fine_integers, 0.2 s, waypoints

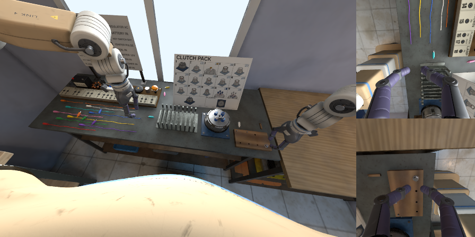R 364 -414 873, 0 1 -100, -100 7 0, 19, tips 0 -18 146, 0 18 147. L 373 248 992, 0 0 -100, 100 0 0, 23, tips 0 20 146, 0 -20 147. Base. Head 8 57. Camera 87 8 1426, 53 8 -84, 14 -99 0
36402,-41381,87319,-21386,22885,153,1942,0,-1833,14569,0,1769,14668,37253,24765,99159,22179,22245,-42,2350,0,2000,14625,0,-2010,14669,0,0,0,1414,10014

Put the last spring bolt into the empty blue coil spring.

36193,-42132,87147,-22209,22162,68,1919,0,-1829,14550,0,1780,14663,37264,24745,99197,22176,22239,-38,2349,0,2010,14626,0,-2023,14667,1,-3,1,1422,10013
